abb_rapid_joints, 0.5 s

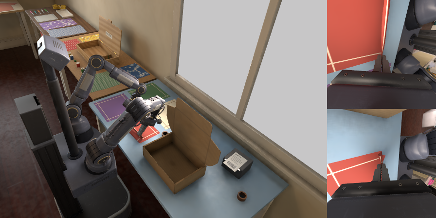R joints 0 35 18 97 -15 92 118, 342 -146 41, -60 -2 -80, -80 -3 60, 2. L joints -17 41 11 92 -4 88 -52, 336 36 40, -61 -2 -80, -80 -2 61, 2. Torso joints 344. Base. Camera -163 -1043 1070, 47 62 -63, 81 -58 3
T_ROB_R: MoveAbsJ [0.2,34.9,17.6,96.8,-15.1,92.3,118.3], vmax, fine, tool0;
T_ROB_R: g_MoveTo 1.9;
T_ROB_L: MoveAbsJ [-16.8,41.4,11.1,92.1,-4.1,88.1,-51.9], vmax, fine, tool0;
T_ROB_L: g_MoveTo 1.9;
Set_torso [344.0];
Set_base [0.0,0.0,0.0];

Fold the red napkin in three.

T_ROB_R: MoveAbsJ [0.6,41.8,16.2,90.9,-13.9,98.0,117.2], vmax, fine, tool0;
T_ROB_R: g_MoveTo 2.9;
T_ROB_L: MoveAbsJ [-14.6,47.6,10.8,86.6,-2.2,93.6,-53.6], vmax, fine, tool0;
T_ROB_L: g_MoveTo 2.9;
